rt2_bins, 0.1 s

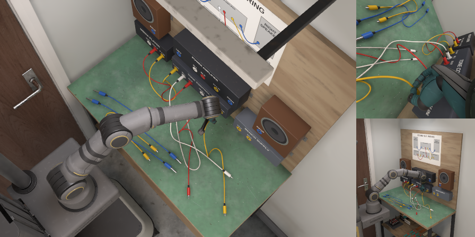R 590 -144 116, 26 -41 -88, 6 91 -40, 0, tips 14 30 91, 16 42 92, 6 38 52. Base. Camera 86 -510 1593, 26 28 -92, 73 -68 0

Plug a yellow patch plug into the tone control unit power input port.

0 130 128 128 128 129 127 255 128 128 128 128 128 128 128 128 128 128 128 128
